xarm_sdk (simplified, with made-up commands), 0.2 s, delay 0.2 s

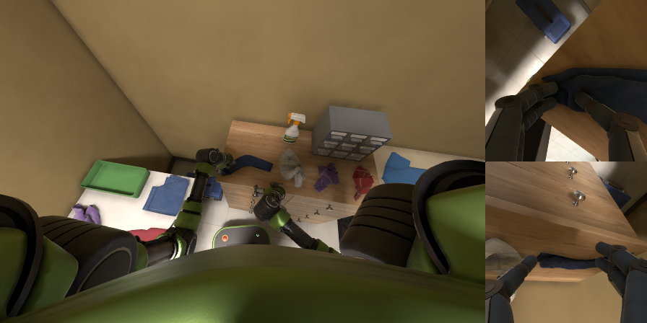R 346 -144 233, 56 11 -82, -20 98 0, 80, tips 0 -49 146, 12 48 147, -12 48 147. L 472 54 182, 1 0 -100, 42 -91 1, 24, tips 0 21 145, 12 -20 146, -12 -20 147. Base. Camera 95 -6 1015, 45 -4 -89, -8 -100 0
right.set_servo_cartesian([345.6, -144.3, 233.3, -179.9, 35.0, -168.2])
right.set_gripper_position(538)
right.move_thumb(0.0, -49.3, 145.9)
right.move_index(11.5, 47.7, 146.7)
right.move_middle(-11.5, 47.5, 146.8)
left.set_servo_cartesian([472.5, 54.2, 182.2, 179.7, -0.3, 25.0])
left.set_gripper_position(158)
left.move_thumb(0.0, 20.7, 145.4)
left.move_index(11.5, -20.0, 146.5)
left.move_middle(-11.5, -19.8, 146.6)
base.move(0.0, 0.0, 0.0)

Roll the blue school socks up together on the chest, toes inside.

right.set_servo_cartesian([345.6, -144.5, 233.3, -179.9, 35.0, -168.2])
right.move_thumb(0.0, -49.5, 145.8)
right.move_index(11.5, 47.7, 146.4)
right.move_middle(-11.5, 47.5, 146.5)
left.set_servo_cartesian([472.3, 54.4, 178.3, 179.7, -0.2, 25.0])
left.set_gripper_position(166)
left.move_thumb(0.0, 21.0, 145.5)
left.move_index(11.5, -19.5, 146.6)
left.move_middle(-11.5, -20.2, 146.7)
